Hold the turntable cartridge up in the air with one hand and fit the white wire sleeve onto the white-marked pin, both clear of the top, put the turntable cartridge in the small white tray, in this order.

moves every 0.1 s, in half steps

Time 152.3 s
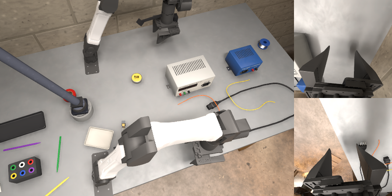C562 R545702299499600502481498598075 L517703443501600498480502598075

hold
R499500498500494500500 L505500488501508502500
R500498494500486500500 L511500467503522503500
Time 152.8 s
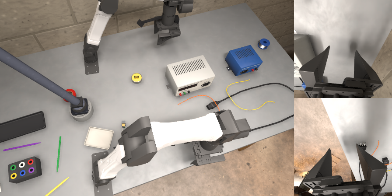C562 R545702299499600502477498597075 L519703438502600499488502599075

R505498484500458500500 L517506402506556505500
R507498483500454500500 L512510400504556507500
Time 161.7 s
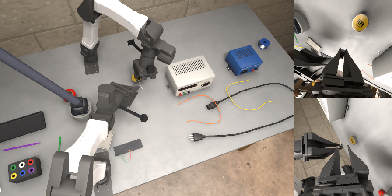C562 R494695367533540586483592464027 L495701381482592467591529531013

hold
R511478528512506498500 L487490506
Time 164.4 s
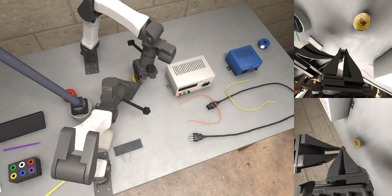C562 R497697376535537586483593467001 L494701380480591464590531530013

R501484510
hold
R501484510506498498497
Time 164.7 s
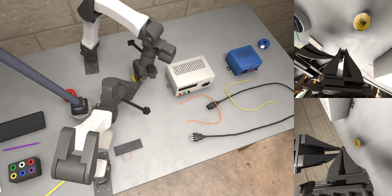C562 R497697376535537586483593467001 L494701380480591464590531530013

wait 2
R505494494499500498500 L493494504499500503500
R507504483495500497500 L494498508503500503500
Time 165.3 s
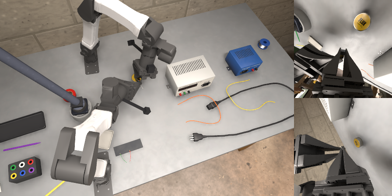C562 R497697376535537586483593467001 L494701380480591464590531530013

R511504469 L492498513507500502500
R511504469
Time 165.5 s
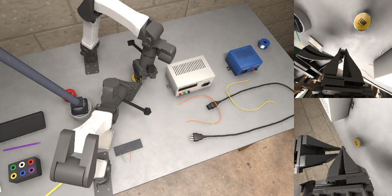C562 R498696375534537586483593467001 L494701380480591464590531530013

R509506470495500497500 L495498510505500503500
R507504475 L496498508503500501500
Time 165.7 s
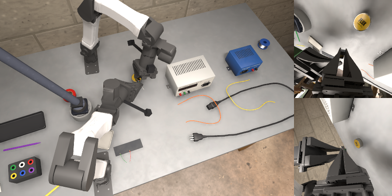C562 R499695373536536586484593468001 L494701380480591464590531530013

R502494487497496499500 L499498503500500500500
R499482498499496498500 L502496499499500498500
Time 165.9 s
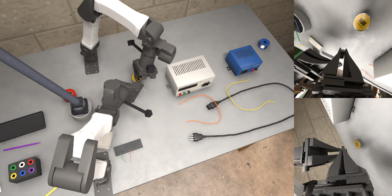C562 R499695372536536586484593468001 L494701380480591464590531530013

R497478505502494499500
R498478507 L502496499
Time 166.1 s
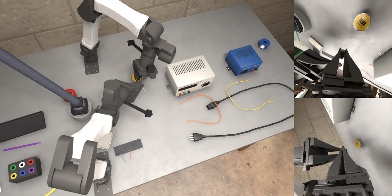C562 R499695372535536586484593468001 L494701380480591464590531530013

hold
hold
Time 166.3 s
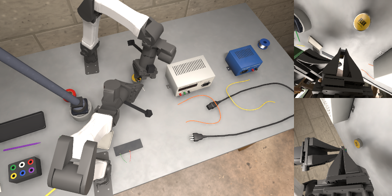C562 R499695372535537586484593467001 L494701380480591464590531529013

hold
R494480508500492494500 L498496494496500501500
R490484509499488490500 L494494489492500502500
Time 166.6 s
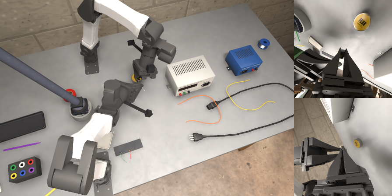C562 R499695372534537586484593467001 L494701380480591464590531529013

R487482512498484486500 L492494488490500503500
R487482512497482484500 L491492486
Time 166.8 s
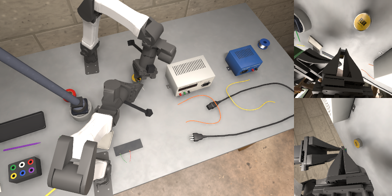C562 R499695373534537587487593466001 L494701380480591463590532529013

R489482512498484486500 L492494488490500503500
hold
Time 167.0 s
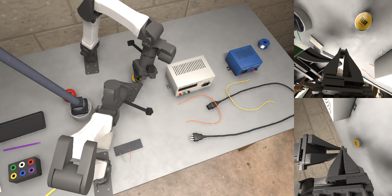C562 R498694373532537587490593465001 L494701379480590462590532529013

hold
L496496493494500502500
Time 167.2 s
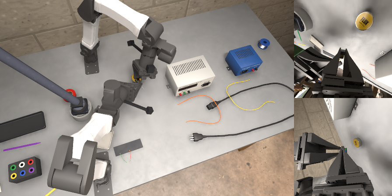C562 R498694374531537588492593464001 L494701379479590462590533529013

hold
hold
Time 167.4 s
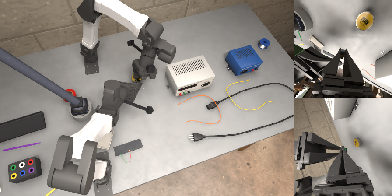C562 R498694374531537588493593463001 L494701379479590461590533529013

R499486503501496496500 L496494493
L498494492494500502500
R494490506501496497500 L504492486493500498500
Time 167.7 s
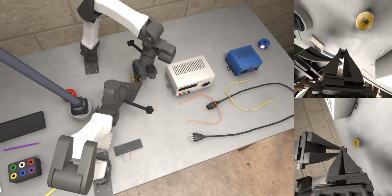C562 R498694374531537588494593463001 L494701379479590461590533529013

R486496509503492501500 L510490480490500495500
R476498516503488503500 L521486468484502490500
R467500523504482505500 L530480455477502486500
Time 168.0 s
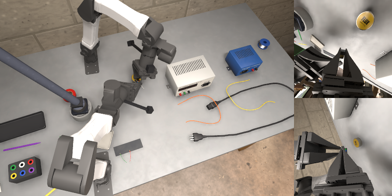C562 R497694374530537588494593463001 L494701379479590461590533528013

R453500530504476507500 L543474436468504479500
R440500536503468510500 L556466419460504473500
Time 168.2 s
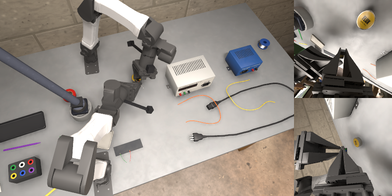C562 R497694374529537588494593463001 L494701378479589460590534528013

R435500540503466510500 L560464412457506470500
R435500540503466510500 L561462414457506470500
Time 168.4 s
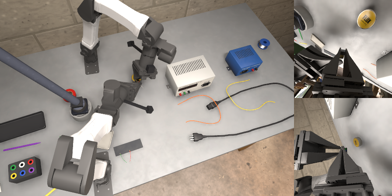C562 R496694375529537588494593463001 L494700377479589459590534528013

R450498533502474508500 L546472435467504477500
R469496522503484503500 L532482461480502483500
R481494514503492501500 L522488476488502489500
R492494509502498499500 L513492489496500493500
R505492503501504497500 L505496503502500499500
R514492498501508497500 L499498515509500501500
R514492498501508497500 L499498515509500503500
L499498515
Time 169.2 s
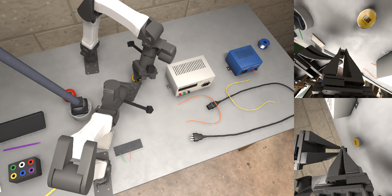C562 R497694374530537588494593463001 L494700378479589460590534528013

hold
R511494501501506497500
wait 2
R497494505502500499500 L506496498499500498500
R488494510503494501500 L514490483492500494500
R477496514503488503500 L520486471484502490500
R468498519501484504500 L529480459479502486500
R455500523502476506500 L539474446471504482500
R444502528502470508500 L549468430463504476500
R431504534501464510500 L559460414455506472500
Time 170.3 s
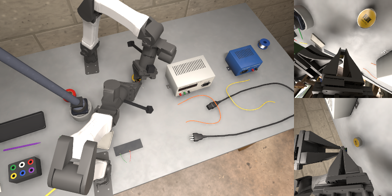C562 R496694375529537588494593463001 L494700377479589459590534527013

R418508539502458512500 L567454399447508466500
R412510541502454514500 L570448392444508463500
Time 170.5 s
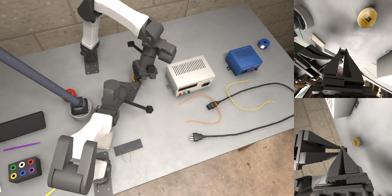C562 R497694374530537588494593463001 L494700378479589459590534528013

R408512542500452515500 L573444387442510462500
R419510536502458512500 L567450399447508466500
R432506530501464510500 L557460415455506472500
R447502523501472508500 L547468430463504476500
R462498518502480506500 L537476446473504481500
R475496512501486504500 L526482464481502487500
R487494504501494502500 L515488481489502493500
R499492498502500499500 L504494499499500498500
R512490492501506497500 L493500513507500502500
R514490491501508497500 L492500515508498504500
L492500515
R508490493
hold
R508490493501506497510
R508490493501506497508
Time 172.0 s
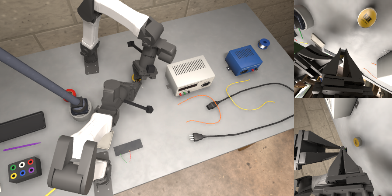C562 R497694374530537588494593463001 L494700378479589459590534528013

hold
R506492494
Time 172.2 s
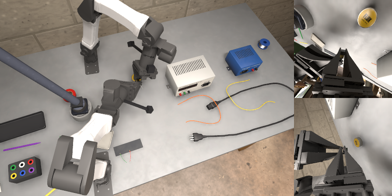C562 R497694374531536588494593464008 L494700378479589459590534528013

hold
hold
R515494462498510501522 L494500506505502503500
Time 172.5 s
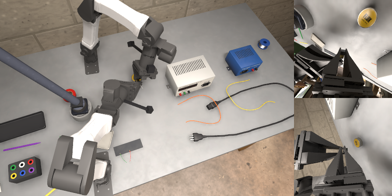C562 R497693374531536588494593464008 L494700378479589459590534528013

R529496432495518504500 L492500502503504501500
R562494405495530504500 L494500502501504502500
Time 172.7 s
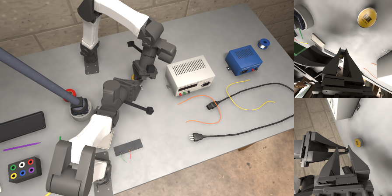C562 R499690371533534588494594466030 L494700378479589459590534527013

R595504390493542504500
R614520384489548506500 L495500504
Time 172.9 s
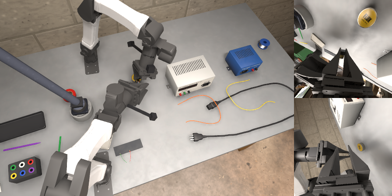C562 R507688364542533584490594468030 L494700377479589459590534527013

R614530384487550506500 L494500502503504501500
R605528381489550506500 L494504487506514498500
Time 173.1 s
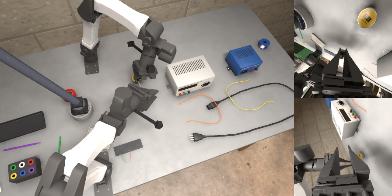C562 R516688356552535578486594468030 L494700377479589459590534527013

R596522379492550507500 L493508473510526493500
R588514375495550506500 L488512456513540488500
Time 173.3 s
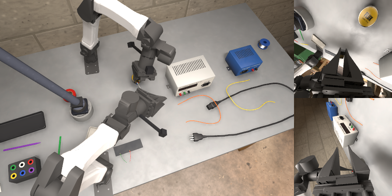C562 R524688348561535571482593469030 L493700375478589461592533523013

R582510369495550506500 L484516442514548485500
R574508363497552505500 L479520442515552483500
